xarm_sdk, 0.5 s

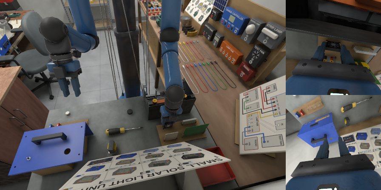R 453 -281 317, 37 -7 -93, 18 98 0, 33. L 520 124 63, 0 0 -100, 0 100 0, 49. Base. Camera 861 -76 726, -63 12 -76, 20 98 -1
right.set_servo_cartesian([453.3, -281.1, 317.0, 179.9, 22.1, 169.7])
right.set_gripper_position(297)
left.set_servo_cartesian([519.8, 123.9, 63.4, 179.8, -0.1, 179.9])
left.set_gripper_position(441)
base.move(0.0, 0.0, 0.0)

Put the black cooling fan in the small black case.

right.set_servo_cartesian([453.4, -281.0, 317.0, 179.9, 22.1, 169.7])
left.set_servo_cartesian([518.9, 124.3, 120.6, 179.8, 0.0, 180.1])
left.set_gripper_position(351)
base.move(0.0, 0.1, 0.0)
